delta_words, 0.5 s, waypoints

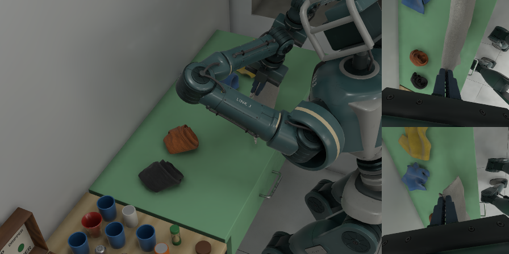R 190 1154 1553, -30 94 16, 83 34 -44, 4. L 101 1156 1372, -30 94 15, 83 34 -44, 4. Base. Camera 2174, -6 68 73, 100 8 0

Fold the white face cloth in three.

R right 30 down 22 near 27 tipnear 4 tipright 7 close 4 L right 30 down 21 near 27 tipnear 4 tipright 7 close 4 B500500500
